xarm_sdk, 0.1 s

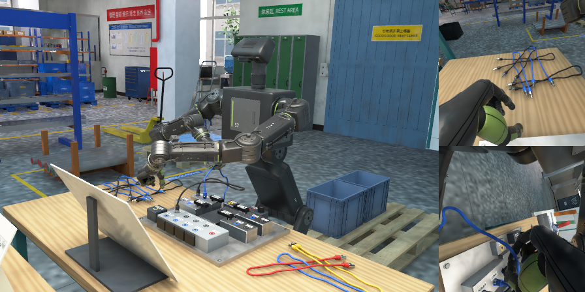R 274 -3 147, 37 25 -90, -53 85 1, 0, tips 17 38 106, 20 48 107, 6 45 63, -10 43 56, -22 42 51. L 500 -74 120, -47 -12 -87, -26 97 0, 15, tips 15 -26 124, 15 -69 126, 6 -43 74, -10 -40 66, -22 -38 59. Base. Camera 1358 1113 612, -69 -69 -23, -71 70 3
right.set_servo_cartesian([273.8, -2.6, 147.4, 179.1, 26.4, -148.3])
right.set_gripper_position(0)
right.move_thumb(17.1, 38.5, 106.0)
right.move_index(20.5, 48.1, 107.0)
right.move_middle(6.5, 44.9, 62.8)
right.move_ring(-10.1, 42.9, 56.0)
right.move_little(-21.6, 41.8, 51.2)
left.set_servo_cartesian([500.4, -73.9, 119.6, 179.8, -29.1, -164.8])
left.set_gripper_position(132)
left.move_thumb(14.7, -26.0, 124.3)
left.move_index(15.3, -68.7, 125.9)
left.move_middle(6.3, -43.2, 73.7)
left.move_ring(-9.9, -40.4, 66.1)
left.move_little(-21.6, -38.4, 59.0)
base.move(0.0, 0.0, 0.0)

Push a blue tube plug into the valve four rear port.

right.set_servo_cartesian([273.5, -2.7, 147.8, 179.1, 26.4, -148.2])
right.move_thumb(18.6, 43.7, 103.3)
right.move_index(21.5, 42.1, 102.7)
right.move_middle(6.5, 44.1, 63.4)
right.move_ring(-10.6, 42.5, 56.1)
right.move_little(-21.1, 41.8, 51.1)
left.set_servo_cartesian([500.3, -74.0, 119.6, 179.8, -29.1, -164.8])
left.move_thumb(14.6, -25.5, 124.5)
left.move_index(15.6, -67.9, 125.7)
left.move_middle(6.2, -43.2, 73.8)
left.move_ring(-9.9, -40.6, 66.2)
left.move_little(-21.1, -38.6, 58.2)
base.move(0.1, -0.1, 0.0)
